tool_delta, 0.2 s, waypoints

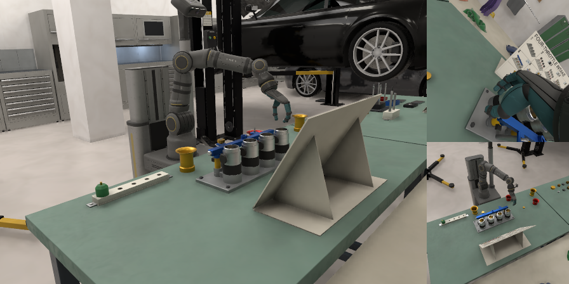R 251 280 1266, -1 100 0, 60 0 -80, 35, tips 12 16 104, 18 63 105, 4 63 105. Base. Camera 419, -1 28 96, 100 4 0

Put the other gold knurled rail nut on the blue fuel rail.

R567495535500501496501t500500500i500500500m500500500 B500500500
